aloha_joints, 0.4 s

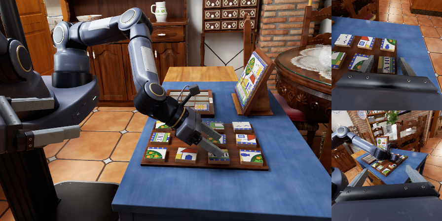R joints 76 21 5 105 52 90 41, 323 -417 242, 64 74 -23, 73 -67 -14, 110. L joints -26 90 30 59 61 -60 106, 626 -196 56, 80 2 -60, 2 -100 0, 74. Torso joints 463. Base. Camera 577 -806 435, -13 90 -41, 99 12 -5
[-0.456, 1.575, 0.531, 1.032, 1.056, -1.056, 1.847, 0.67, 1.319, 0.371, 0.091, 1.834, 0.906, 1.573, 0.718, 1.00, 0.463, 0.000, 0.000, 0.000]

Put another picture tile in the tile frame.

[-0.457, 1.612, 0.520, 1.006, 1.038, -1.044, 1.866, 0.67, 1.319, 0.371, 0.091, 1.834, 0.906, 1.573, 0.718, 1.00, 0.463, 0.000, 0.000, 0.000]
